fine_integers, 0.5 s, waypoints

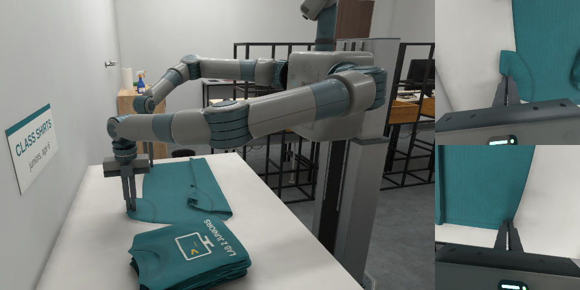R 670 -263 14, 0 0 -100, 100 -1 0, 6. L 739 81 15, 0 -1 -100, -100 0 0, 4. Base. Camera 680 928 489, -24 -92 -32, -97 25 0
66968,-26255,1448,-22267,-22141,79,552,73903,8052,1487,22175,-22213,126,389,0,0,0

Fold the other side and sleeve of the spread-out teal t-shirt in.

66262,-26295,2585,-22698,-22576,-954,714,72802,8113,4473,22618,-22671,1091,45,1,0,-3
